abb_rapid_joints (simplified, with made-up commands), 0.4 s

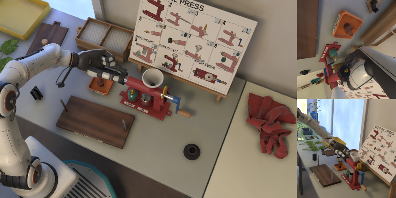R joints -29 15 118 -101 76 -20, 597 -7 158, 23 -97 -1, 71 17 -68, 45, tips 21 33 176, 34 100 178, 9 99 177, -14 60 80, -31 59 72. Torso joints 439. Base. Camera 127 -540 1307, 36 29 -89, 62 -78 0
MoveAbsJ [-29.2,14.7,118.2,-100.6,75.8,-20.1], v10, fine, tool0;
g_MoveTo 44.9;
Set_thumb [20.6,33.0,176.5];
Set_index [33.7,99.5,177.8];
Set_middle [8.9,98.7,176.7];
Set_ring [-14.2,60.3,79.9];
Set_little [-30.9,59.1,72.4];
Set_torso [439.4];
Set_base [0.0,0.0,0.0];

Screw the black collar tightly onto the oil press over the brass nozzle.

MoveAbsJ [-30.6,16.0,127.2,-125.3,85.7,18.0], v300, fine, tool0;
g_MoveTo 29.7;
Set_thumb [24.5,61.1,169.4];
Set_index [32.3,86.5,174.7];
Set_middle [8.7,89.5,173.9];
Set_ring [-15.0,61.4,79.3];
Set_little [-30.3,59.0,72.3];
Set_base [0.0,0.1,0.0];
